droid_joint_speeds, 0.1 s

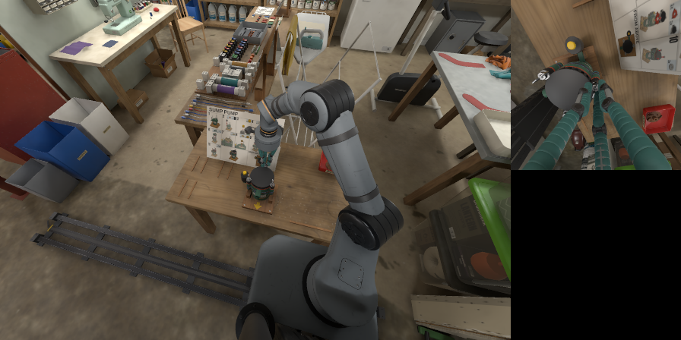R joints 15 -62 45 90 -13 53 97, 493 264 215, -1 0 -100, 90 43 -1, 15. Torso joints 914. Base. Head 15 57. Camera 7 186 914, 52 14 -84, 25 -97 0

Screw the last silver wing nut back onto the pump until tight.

[-0.09, 0.07, -0.01, 0.03, -0.09, 0.03, 2.28, 1.00, 0.000, 0.000, 0.000, 0.00, 0.00, 0.00]
